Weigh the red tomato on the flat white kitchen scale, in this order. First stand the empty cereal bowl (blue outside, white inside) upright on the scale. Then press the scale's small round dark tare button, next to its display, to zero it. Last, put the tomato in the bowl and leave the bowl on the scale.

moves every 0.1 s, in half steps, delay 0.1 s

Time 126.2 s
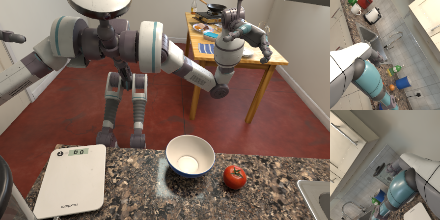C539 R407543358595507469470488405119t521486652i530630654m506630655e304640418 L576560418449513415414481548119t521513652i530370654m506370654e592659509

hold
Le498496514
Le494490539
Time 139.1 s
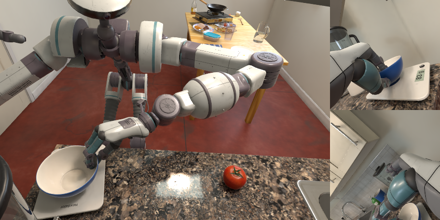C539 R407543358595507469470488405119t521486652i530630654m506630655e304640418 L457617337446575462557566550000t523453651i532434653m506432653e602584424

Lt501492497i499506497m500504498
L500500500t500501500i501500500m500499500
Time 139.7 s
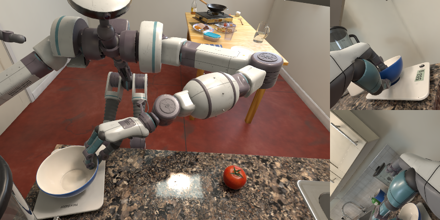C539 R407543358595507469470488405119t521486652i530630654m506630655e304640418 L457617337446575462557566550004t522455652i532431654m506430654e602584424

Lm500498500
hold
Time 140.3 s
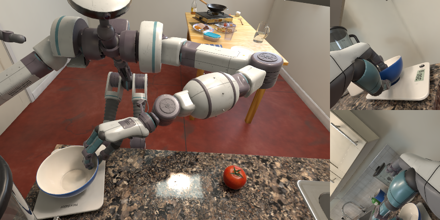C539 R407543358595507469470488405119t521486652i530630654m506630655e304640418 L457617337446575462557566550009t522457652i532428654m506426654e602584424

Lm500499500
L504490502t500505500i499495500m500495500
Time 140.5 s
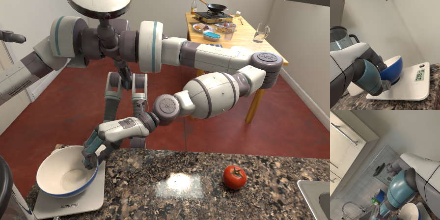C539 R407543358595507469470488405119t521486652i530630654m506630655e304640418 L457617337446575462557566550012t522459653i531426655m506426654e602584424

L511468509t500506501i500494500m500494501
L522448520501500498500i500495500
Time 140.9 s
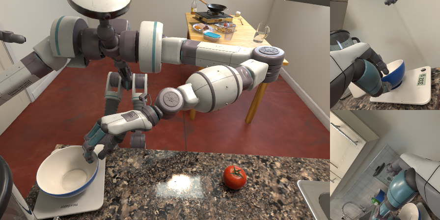C539 R407543357595507469470488405119t521486652i530630654m506630655e304640418 L460610339447576462557565550024t521464654i530420655m506420655e603579427

L477456538509502499500e493458501
L428466532510502496500e472458453
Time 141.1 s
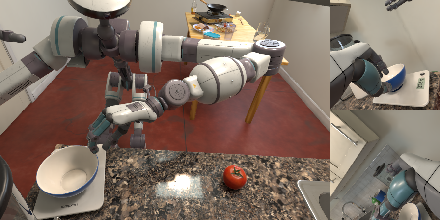C539 R407542358595507469470488405119t521486652i530630654m506630655e304640418 L462605343446576464557565551024t521465654i530420655m506420655e605575432

R497502497 L397474523510502496500
L385484516508502497500
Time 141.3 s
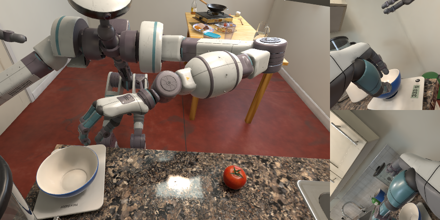C539 R407543358595507469470488405119t521486652i530630654m506630655e304640418 L454602347447578468558562553024t521465654i530420655m506420655e603571428

L383498513509502499500
L390516514509502499500
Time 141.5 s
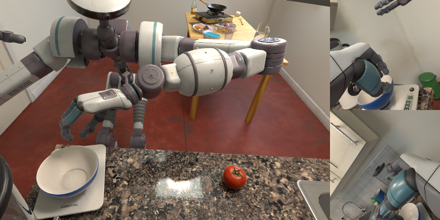C539 R407543358595507469470489405119t521486652i530630654m506630655e304640418 L442601348447580470559559555024t521465654i530420655m506420655e597568419

L398534509509502499500e426516403
R501500498 L420546503e442538421
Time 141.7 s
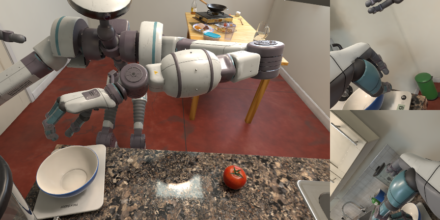C539 R407542358595507469470488405119t521486652i530630654m506630655e304640418 L431603350448581473560557556024t521465654i530420655m506420655e589567408

L453558493503502499500e460550446
L484558487e483548473
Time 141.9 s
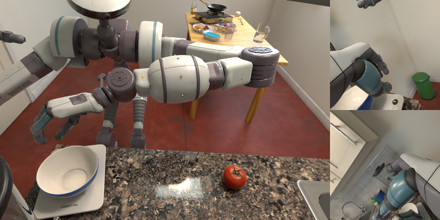C539 R407542357595507469470489405119t521486652i530630654m506630655e304640418 L423608350448582475560556557024t521465654i530420655m506420655e582569400

L504560484502500501500
L508538486
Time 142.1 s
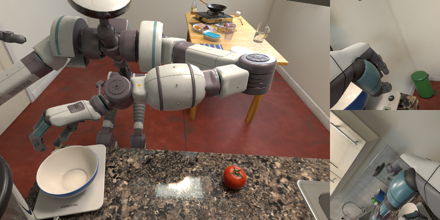C539 R407543358595507469470488405119t521486652i530630654m506630655e304640418 L422614348448582476561555557024t521465654i530420655m506420655e580574396

L507522494
R499500502
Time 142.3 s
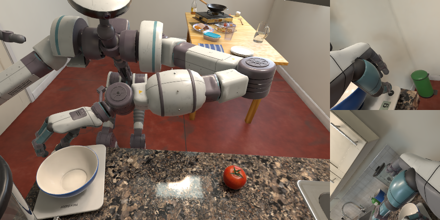C539 R407543357595507469470488405119t521486652i530630654m506630655e304640418 L423618347448582476561555557024t521465654i530420655m506420655e580578396

hold
L500498500
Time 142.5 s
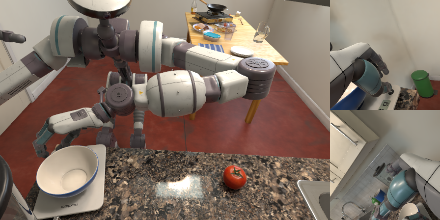C539 R407542358595507469470488405119t521486652i530630654m506630655e304640418 L423618347448582476560555557024t521465654i530420655m506420655e581578396

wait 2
L500502500
L499506502
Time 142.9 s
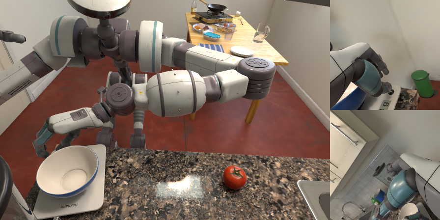C539 R407543358595507469470488405119t521486652i530630654m506630655e304640419 L423618347448582476560555557024t521465654i530420655m506420655e581578396

L497510501
L497514501
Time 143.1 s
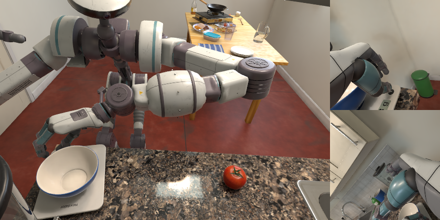C539 R407542358595507469470488405119t521486652i530630654m506630655e304640419 L423618347448582476561555557024t521465654i530420655m506420655e581579396

L498514499
L500512500
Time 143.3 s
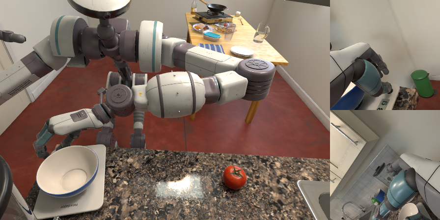C539 R407542358595507469470488405119t521486652i530630654m506630655e304640419 L423619347448582476560555557024t521465654i530420655m506420655e580580396

L500512500
L500516500t500501500
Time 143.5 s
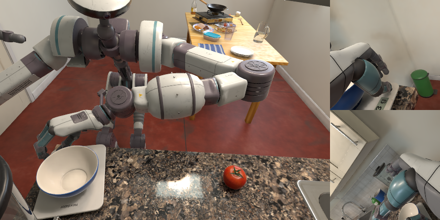C539 R407542358595507469470488405119t521486652i530630654m506630655e304640419 L423620347448582476560555557023t522463653i530420655m506420655e581580396

L498518499
L499500497t499505501
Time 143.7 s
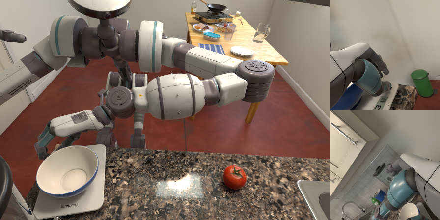C539 R407542358595507469470488405119t521486652i530630654m506630655e304640419 L423621347448582476561555557020t522460653i530420655m506420655e581581396

Lt498508501
Lt498509501
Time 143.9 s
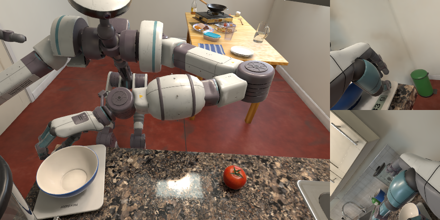C539 R407542358595507469470488405119t521486652i530630654m506630655e304640419 L423621347448582476561555557018t523459652i530420655m506420655e581581396

Lt498507501
Lt499507501
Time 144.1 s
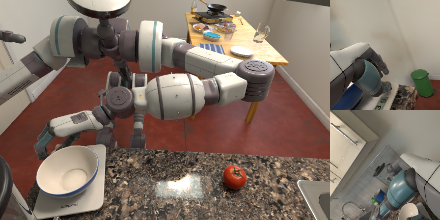C539 R407543358595507469470488405119t521486652i530630654m506630655e304640419 L423621347448582476561555557022t522462652i530420655m506420655e580581396

hold
L499500502t499509501i500498500m500498499
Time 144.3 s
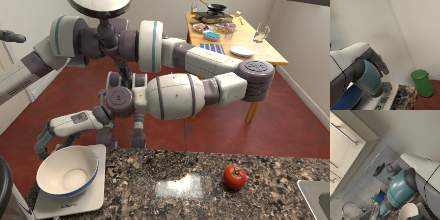C539 R407542358595507469470488405119t521486652i530630654m506630655e304640419 L423621347448582476560555557023t522463653i530420655m506420655e580581396

L495482507t499513501i500495500m500495500
L491456511t499517501i500492500m500491500
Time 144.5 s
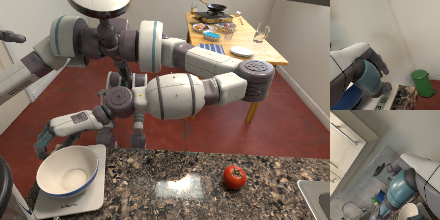C539 R407542358595507469470488405119t521486652i530630654m506630655e304640419 L423620347448582476560555557025t521465653i530419655m506419654e581581396

L500428515499496502500t499520500i500490500m500489500
L518412514503492503500t500509500i500489500m500489500
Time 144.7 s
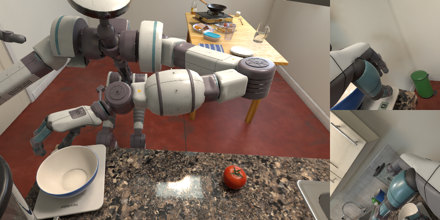C539 R407543357595507469470488405119t521486652i530630654m506630655e304640419 L422615348448582476560555557042t521476654i530414655m506413655e580578396

L552428500506482507500t501505500i500488500m500489500
L582456487511472511500t501504500i500488500m500489500e557504561
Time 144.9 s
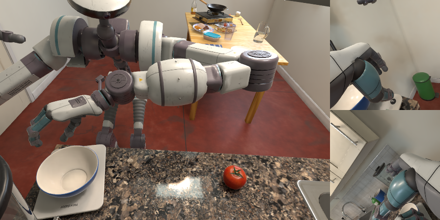C539 R407542358595507469470488405119t521486652i530630654m506630655e304640419 L424606350447581475557556560057t520484653i530407655m506406655e581572398

L604482475512466512500t501507500i500489500m500489500e565530571
L613490470512466512500t500510500i500489500m500489500
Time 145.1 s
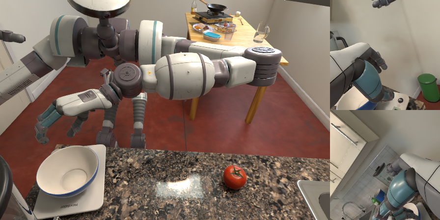C539 R406542358595507469470488405119t521486652i530630654m506630655e304640419 L433603348447580472548556568066t521485653i530399655m506399655e587571404

L613496470512466512500t500509500i500491500m500491500
L611492469511466511500
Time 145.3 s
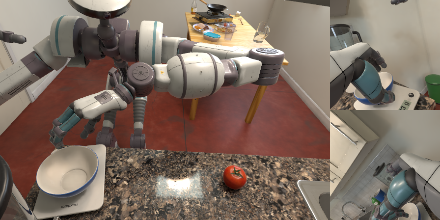C539 R407543357595507469470488405119t521486652i530630654m506630655e304640419 L445602345447579469537554575078t521491653i530393655m506393655e593574412

L612494472511466511500
L613494474512466512500e546520580
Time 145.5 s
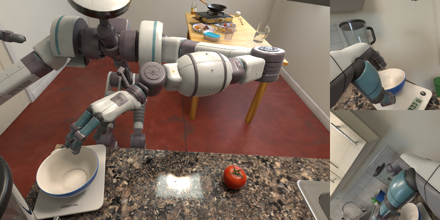C539 R407542358595507469470488405119t521486652i530630654m506630655e304640419 L456601341447578466526553581085t521495653i530389655m506389655e599576420

L614498477512466512500e544522582
L614500481512466512500e536524578
